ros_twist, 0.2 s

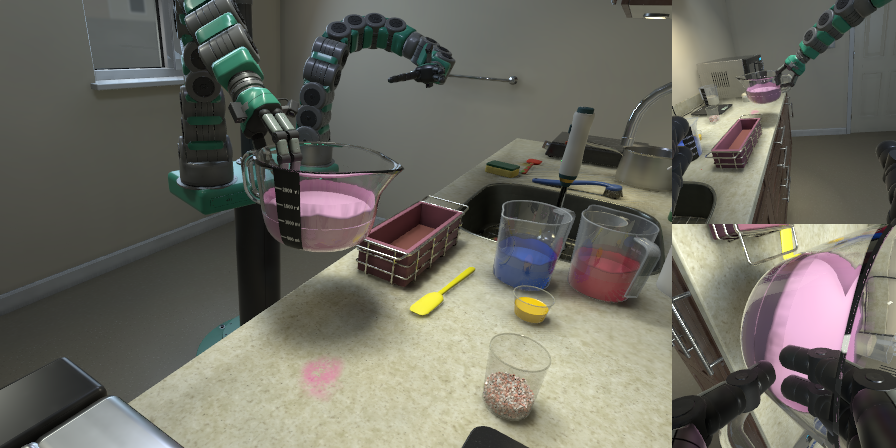R 732 -410 345, 72 -3 -69, 69 0 72, 4, tips 0 -14 145, 12 7 145, -12 7 146. L 477 243 450, 33 -94 -7, -94 -32 -15, 126, tips 0 75 145, 12 -74 147, -12 -74 147. Camera 1279 -813 548, -66 63 -40, 67 74 5

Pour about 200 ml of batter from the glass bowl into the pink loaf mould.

right_twist: {linear: {x: -0.107, y: 0.096, z: 0.003}, angular: {x: -0.05, y: 0.07, z: 0.56}}
right_gripper: {position: 0.000}
right_thumb: {thumb_x: 0.000, thumb_y: 0.000, thumb_z: 0.000}
right_index: {index_x: 0.000, index_y: 0.000, index_z: 0.000}
right_middle: {middle_x: 0.000, middle_y: 0.000, middle_z: 0.000}
left_twist: {linear: {x: 0.000, y: 0.000, z: 0.000}, angular: {x: 0.00, y: 0.00, z: 0.00}}
left_gripper: {position: 0.126}
left_thumb: {thumb_x: 0.000, thumb_y: 0.000, thumb_z: 0.000}
left_index: {index_x: 0.000, index_y: 0.000, index_z: 0.000}
left_middle: {middle_x: 0.000, middle_y: 0.000, middle_z: 0.000}
